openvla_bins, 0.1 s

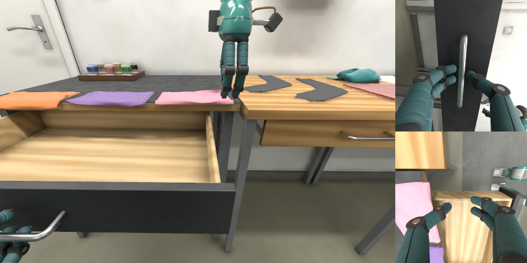R 65 -96 340, -1 87 49, 4 49 -87, 35, tips 0 -27 146, 12 26 147, -12 26 147. L -274 141 224, 0 -40 91, 0 -91 -40, 17, tips 0 18 146, 12 -17 146, -12 -17 147. Base. Head 0 29. Camera 945, 0 -88 -48

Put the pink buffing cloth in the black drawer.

128 128 128 128 128 128 72 128 128 128 128 128 128 128 128 128 128 128 128 128 128 128 48 128 129 128 128 127 128 128 127 128 128 128 128 128 128
